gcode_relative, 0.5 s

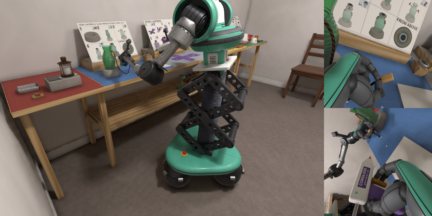R 425 -247 889, -71 70 -4, 64 63 -45, 49, tips 15 15 124, 24 79 126, 7 79 126, -10 41 62, -21 39 56. L 581 7 833, -6 -88 -47, -100 7 -1, 0, tips 18 -38 107, 19 -52 108, 7 -45 63, -10 -43 56, -22 -42 51. Base. Camera -222 1031 1151, 41 -77 -49, -88 -47 0

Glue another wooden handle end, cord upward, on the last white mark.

T1 G91 G1 X0.0 Y0.0 Z0.0 A0.0 B0.0 C0.0 S33.7
T2 G91 G1 X-0.4 Y-0.3 Z0.6
T2 M100 (thumb) 2.0 -9.7 -8.5
T2 M100 (index) 2.0 9.0 -9.1
